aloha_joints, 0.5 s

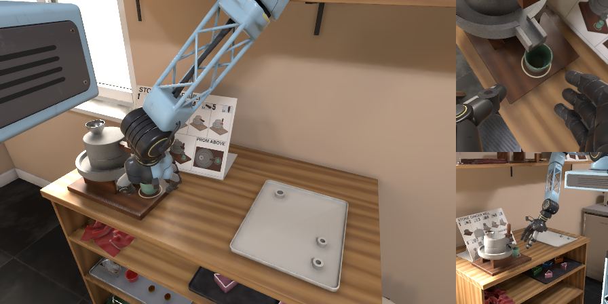R joints 38 82 26 131 -8 -41 18, 505 62 110, 41 33 -85, 67 -75 3, 87, tips 0 -51 176, 30 58 178, 0 59 178, -30 50 178. Torso joints 910. Camera -44 -301 596, 83 20 -51, 24 -97 2
[0.664, 1.437, 0.447, 2.284, -0.140, -0.724, 0.310, 0.57, 0.000, -0.051, 0.176, 0.030, 0.058, 0.178, 0.000, 0.059, 0.178, -0.030, 0.050, 0.178, 0.910]

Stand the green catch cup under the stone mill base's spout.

[0.780, 1.377, 0.391, 2.442, -0.234, -0.776, 0.290, 0.57, 0.000, -0.052, 0.176, 0.030, 0.058, 0.178, 0.000, 0.059, 0.178, -0.030, 0.050, 0.178, 0.910]
